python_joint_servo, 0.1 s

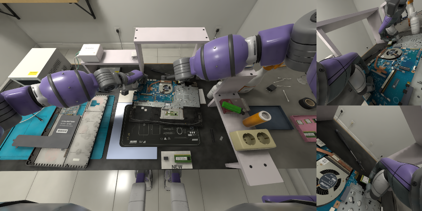R joints 119 27 -124 100 40 -72 97, 556 -144 31, -1 -27 -96, 99 -13 3, 11, tips 17 30 106, 19 61 108, 5 52 113, -11 44 106. L joints 84 49 -84 101 42 -24 38, 532 81 21, 10 -27 -96, -81 54 -24, 4, tips 19 -33 106, 18 -62 107, 7 -43 74, -10 -40 66. Torso joints 381. Base. Head 0 63. Camera 164 -1 500, 46 0 -89, 0 -100 0
right.servo_j([2.079, 0.475, -2.163, 1.738, 0.697, -1.258, 1.693])
right.gripper.move(0.011)
right.move_thumb(0.017, 0.030, 0.106)
right.move_index(0.019, 0.061, 0.108)
right.move_middle(0.005, 0.052, 0.113)
right.move_ring(-0.011, 0.044, 0.106)
left.servo_j([1.463, 0.862, -1.465, 1.768, 0.725, -0.420, 0.663])
left.gripper.move(0.004)
left.move_thumb(0.019, -0.033, 0.106)
left.move_index(0.018, -0.062, 0.107)
left.move_middle(0.007, -0.043, 0.074)
left.move_ring(-0.010, -0.040, 0.066)
torso.move(0.381)
base.move(0.000, 0.000, 0.000)
head.move(-0.001, 1.099)

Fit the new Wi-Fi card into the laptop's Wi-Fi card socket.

right.servo_j([2.072, 0.470, -2.158, 1.736, 0.695, -1.255, 1.699])
right.gripper.move(0.000)
right.move_thumb(0.018, 0.033, 0.105)
right.move_index(0.019, 0.058, 0.106)
right.move_middle(0.005, 0.051, 0.113)
left.servo_j([1.452, 0.857, -1.470, 1.746, 0.722, -0.397, 0.653])
left.gripper.move(0.010)
left.move_thumb(0.014, -0.028, 0.108)
left.move_middle(0.006, -0.043, 0.073)
left.move_ring(-0.010, -0.040, 0.067)
head.move(-0.002, 1.097)
